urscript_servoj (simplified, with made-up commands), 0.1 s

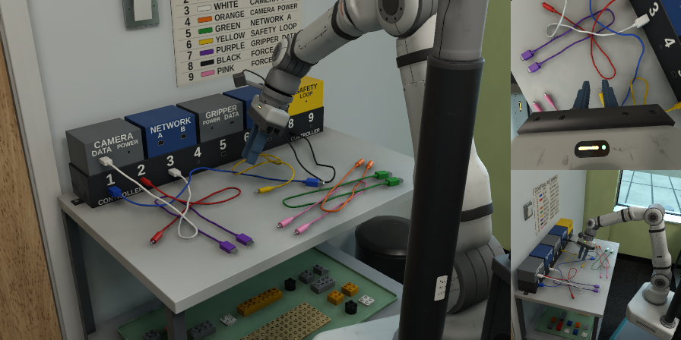R joints -11 15 105 30 58 -94, 530 188 99, 0 43 -90, 100 0 0, 22. Torso joints 287. Camera -541 491 574, 87 -26 -42, -29 -96 -2
servoj([-0.1940, 0.2603, 1.8357, 0.5195, 1.0190, -1.6484])
rq_move(205)
set_torso([0.287])

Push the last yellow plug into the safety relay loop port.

servoj([-0.1355, 0.3223, 1.8317, 0.5148, 1.0454, -1.8525])
